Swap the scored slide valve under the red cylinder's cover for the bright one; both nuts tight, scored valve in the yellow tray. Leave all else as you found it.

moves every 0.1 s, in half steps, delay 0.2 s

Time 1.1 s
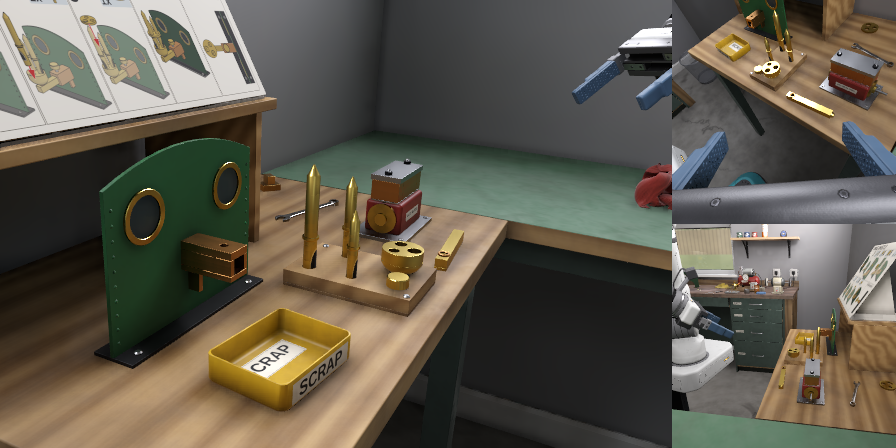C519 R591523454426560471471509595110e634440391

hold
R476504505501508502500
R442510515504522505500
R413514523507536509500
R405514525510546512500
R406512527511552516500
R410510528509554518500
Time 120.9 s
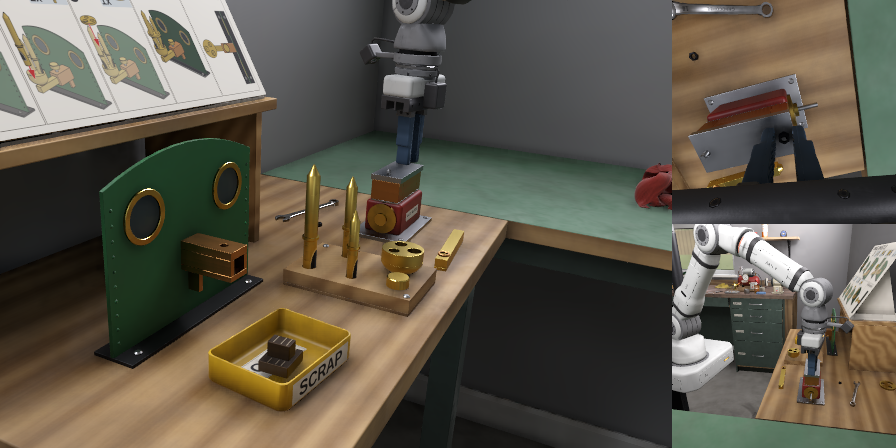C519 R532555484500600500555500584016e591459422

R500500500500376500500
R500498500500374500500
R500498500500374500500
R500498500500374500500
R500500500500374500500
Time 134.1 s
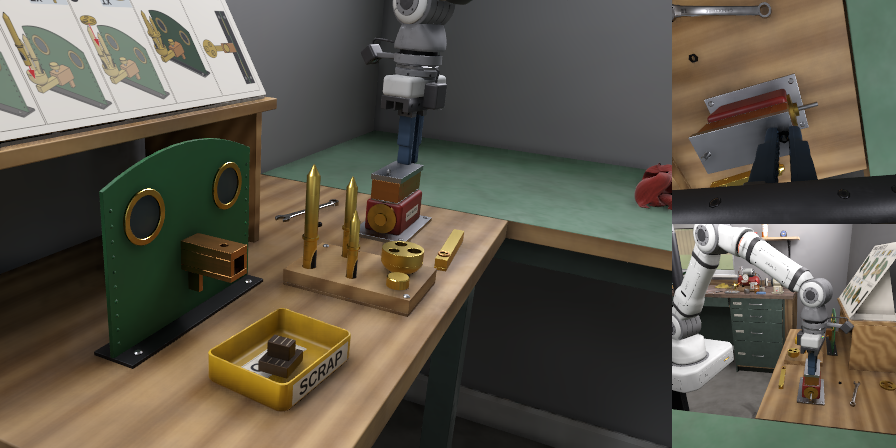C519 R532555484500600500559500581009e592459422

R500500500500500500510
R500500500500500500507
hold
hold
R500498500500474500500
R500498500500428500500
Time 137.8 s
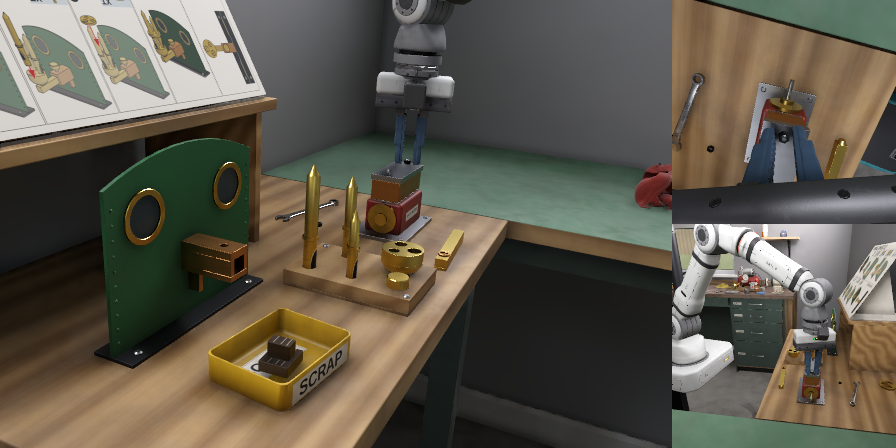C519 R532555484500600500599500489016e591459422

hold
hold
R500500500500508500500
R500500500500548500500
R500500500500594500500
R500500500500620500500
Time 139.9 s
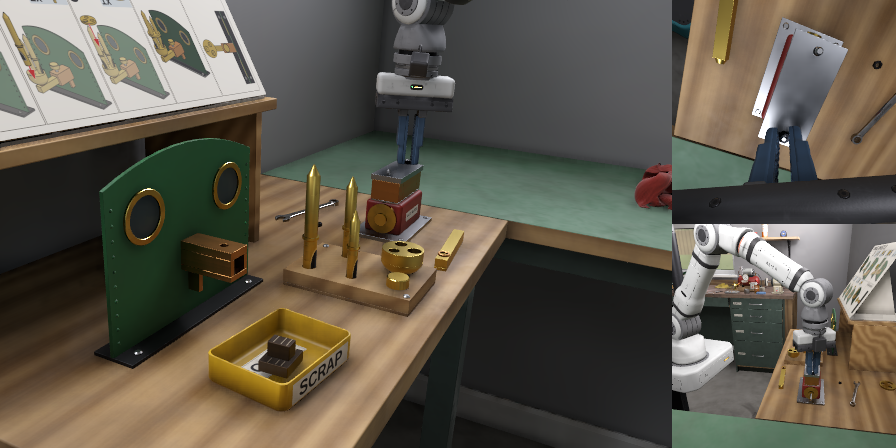C519 R532555483500600500401500511009e591459422

R500500500500626500500
R500500500500626500500
R500500500500626500500
R500500500500626500500
R500500500500626500500
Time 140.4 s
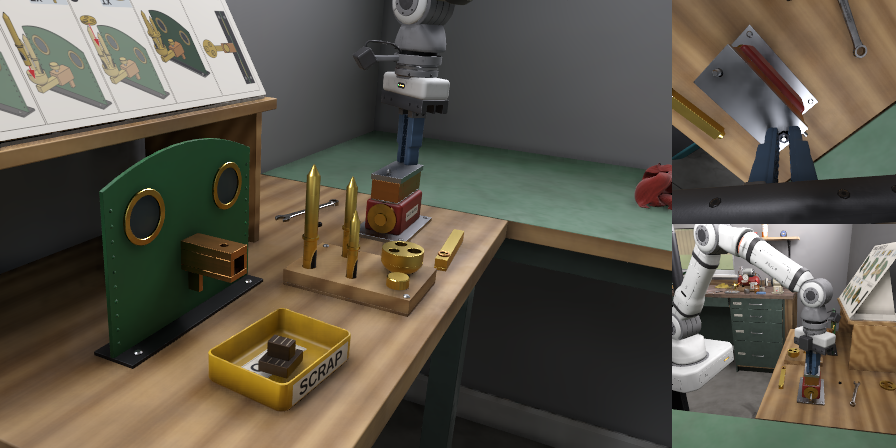C519 R532555484500600500464500593009e591459422

R500500500499618498500
R500500500499578498500
hold
hold
hold
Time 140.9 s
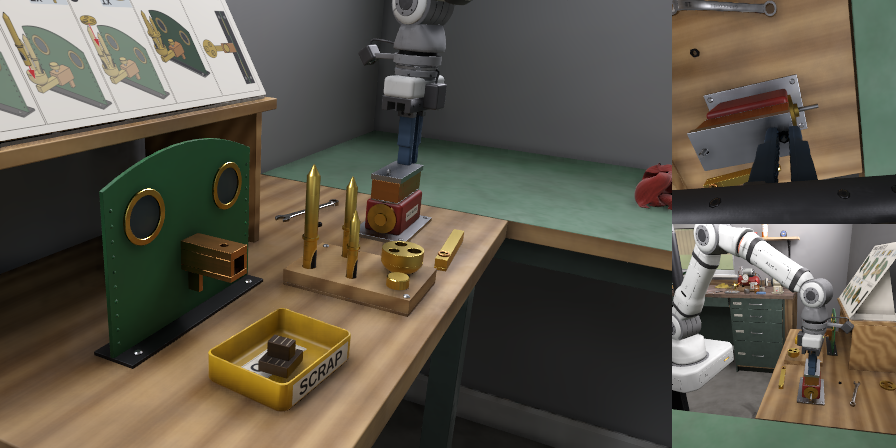C519 R532555484500600500557500582009e591459422

R500500500500500500510
R500500500500500500507
hold
hold
R500500500500474500500
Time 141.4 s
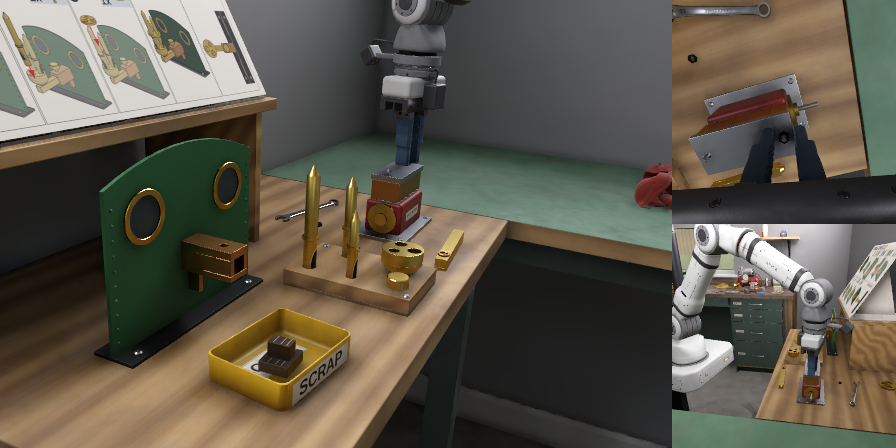C519 R532555484500600500559500581019e591459422

R500500500501428502500
R500500500501390502500
R500498500500376500500
R500498500500374500500
R500500500500374500500
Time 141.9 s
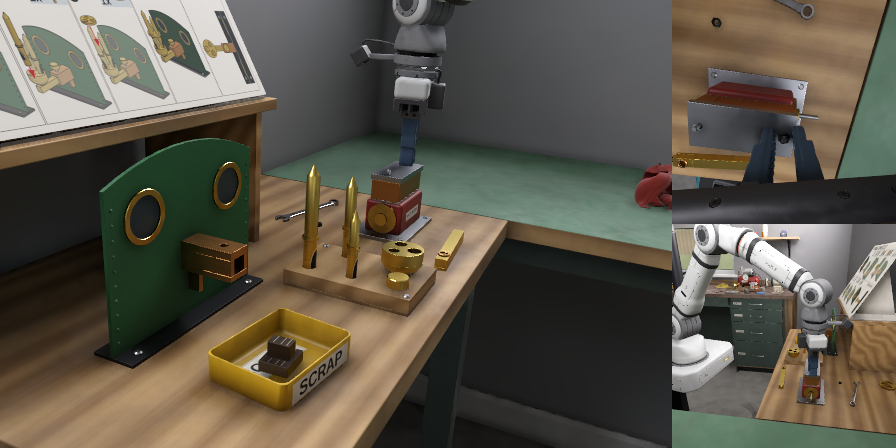C519 R532555484500600500510500599016e591459422

R502500499500374500500
R502500499500374500500
R499500498500374500500
R500498500500374500500
R500498500500374500500
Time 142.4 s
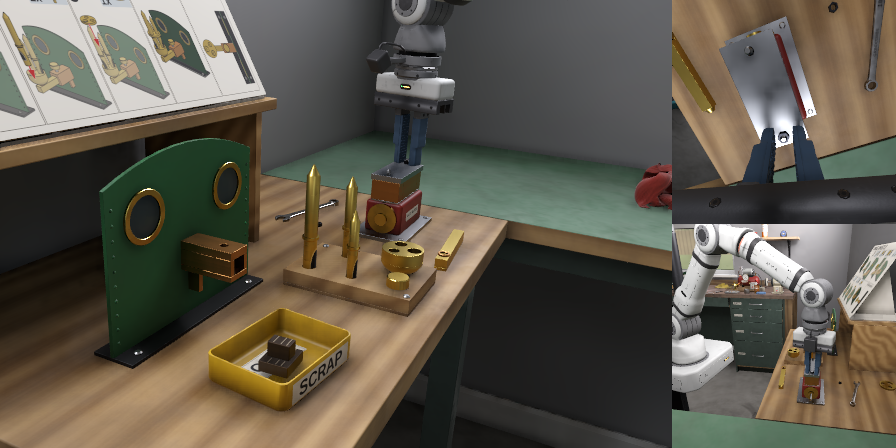C519 R532555484500600500417500555016e591459422

R500500500500376500500
R500500500498376501500
R500500500500374500500
R500500500500374500500
R500500500500374500500
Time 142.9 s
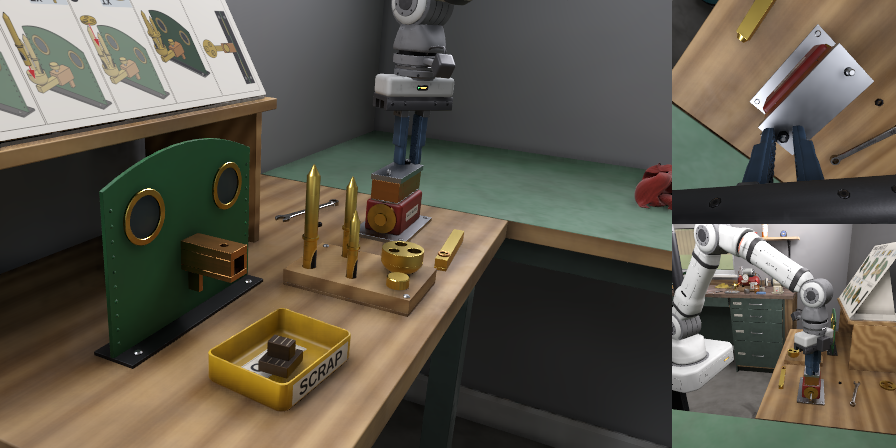C519 R532555484500600500412500452016e591459422

R500498500500374500500
R500500500500374500500
R502500499500374500500
R502500499500374500500
R500500500500374500500
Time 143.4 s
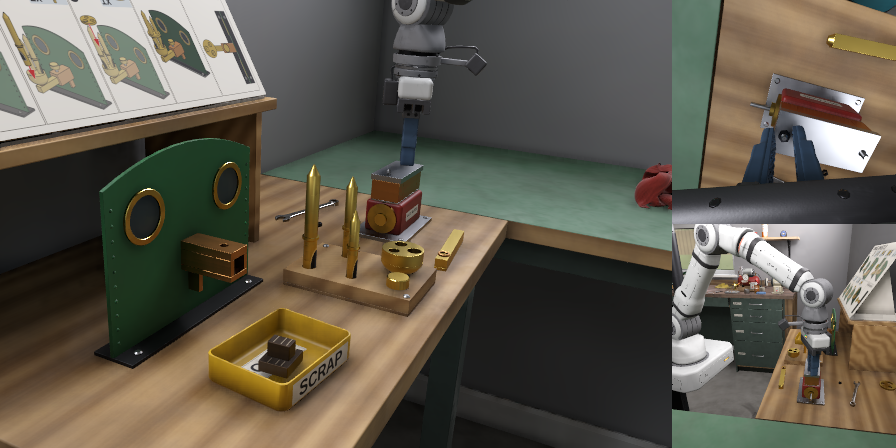C519 R532555484500600500502500400016e591459422

R500498500500374500500
R500500500500374500500
R500500500500374500500
R500500500500400500500
R500498500500446500500
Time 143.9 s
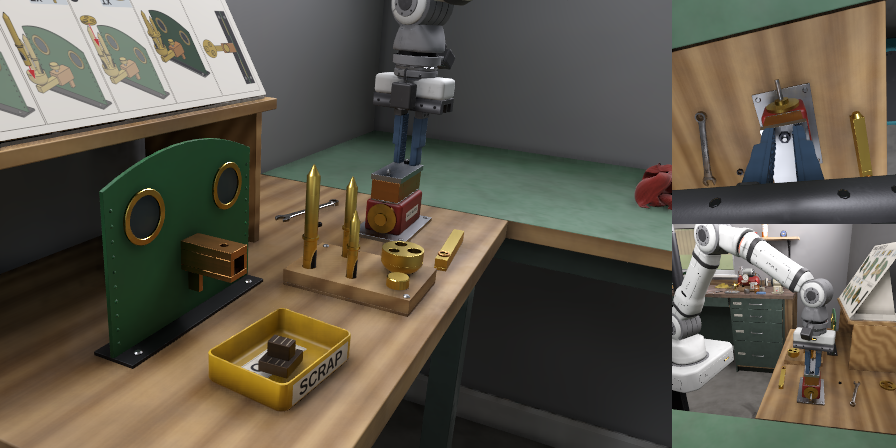C519 R532555484500600500590500456016e591459422

hold
hold
hold
R500500500500502500484
hold
hold
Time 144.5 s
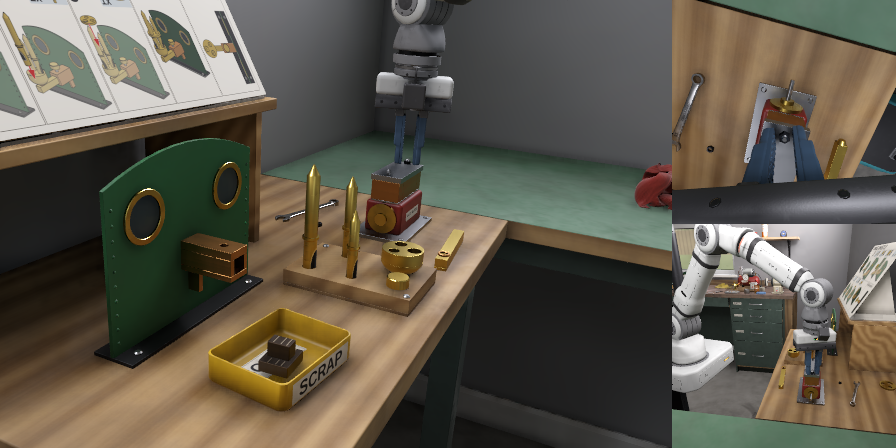C519 R532555484500600500599500489016e591459422

hold
R499500498500506500500
R499500498501546502500
R499500498499588502500
R499500498498614501500
